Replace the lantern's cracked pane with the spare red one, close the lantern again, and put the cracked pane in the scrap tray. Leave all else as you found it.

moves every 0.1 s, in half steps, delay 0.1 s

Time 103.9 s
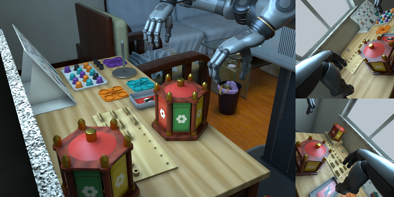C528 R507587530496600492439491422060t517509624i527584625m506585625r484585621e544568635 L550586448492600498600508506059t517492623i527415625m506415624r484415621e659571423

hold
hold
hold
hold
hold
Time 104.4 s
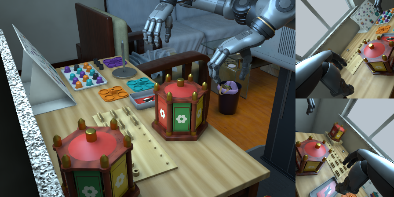C528 R507587530496600492439491422060t517509624i527584625m506585625r484585621e544568635 L550586448492600498600508506059t517492623i527415625m506415624r484415621e659571423

done
